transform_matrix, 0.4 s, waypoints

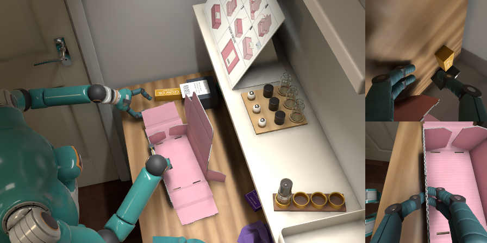R 446 40 45, 15 49 -86, 99 -9 12, 0, tips 0 -6 143, 12 7 145, -12 7 145. L 515 352 42, 76 -6 -65, 58 51 63, 43, tips 0 31 146, 12 -30 147, -12 -30 147. Base. Camera 208 -948 1595, 21 58 -79, 91 -40 -6
right matrix: 0.022 0.989 0.146 0.446 0.868 -0.091 0.488 0.040 0.496 0.116 -0.861 0.045; gripper: 0.000; thumb: 0.000 -0.006 0.143; index: 0.012 0.007 0.145; middle: -0.012 0.007 0.145
left matrix: -0.293 0.579 0.761 0.515 0.857 0.512 -0.060 0.352 -0.424 0.635 -0.646 0.042; gripper: 0.043; thumb: 0.000 0.031 0.146; index: 0.012 -0.030 0.147; middle: -0.012 -0.030 0.147
base: 0.000 0.000 0.000

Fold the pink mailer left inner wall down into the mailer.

right matrix: 0.028 0.991 0.133 0.445 0.874 -0.089 0.478 0.041 0.486 0.103 -0.868 0.031; thumb: 0.000 0.016 0.131; index: 0.012 -0.012 0.136; middle: -0.012 -0.011 0.137
left matrix: -0.303 0.572 0.763 0.514 0.850 0.523 -0.055 0.326 -0.431 0.632 -0.645 0.046
